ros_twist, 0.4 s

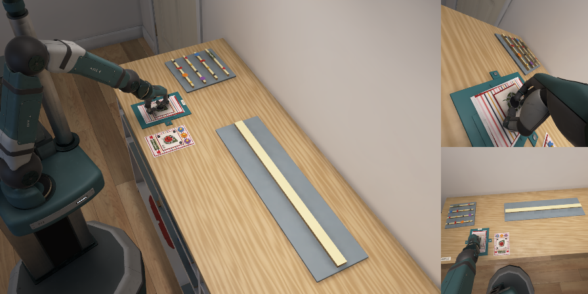R -11 513 8, 0 0 -100, -11 99 0, 10, tips 17 29 106, 18 64 108, 6 44 74. Base. Camera 1026 -86 1063, -52 45 -73, 65 76 0

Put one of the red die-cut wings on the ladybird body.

twist: {linear: {x: 0.007, y: 0.108, z: 0.081}, angular: {x: -0.01, y: -0.01, z: -0.01}}
gripper: {position: 0.017}
thumb: {thumb_x: 0.000, thumb_y: -0.009, thumb_z: 0.000}
index: {index_x: 0.002, index_y: 0.004, index_z: -0.004}
middle: {middle_x: 0.000, middle_y: 0.000, middle_z: 0.000}
cmd_vel: {linear: {x: 0.000, y: 0.000}, angular: {z: 0.000}}
